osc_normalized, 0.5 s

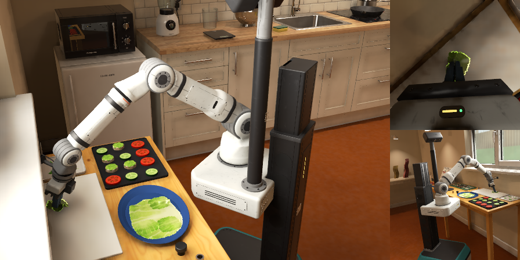R 465 568 25, 33 10 -94, 30 -95 1, 2. Base. Camera -535 1289 870, 47 -76 -45, -85 -52 -1

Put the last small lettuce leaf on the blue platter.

[-0.004, -0.001, 0.126, 0.000, 0.000, 0.000, 1.00, 0.000, 0.000, 0.000]
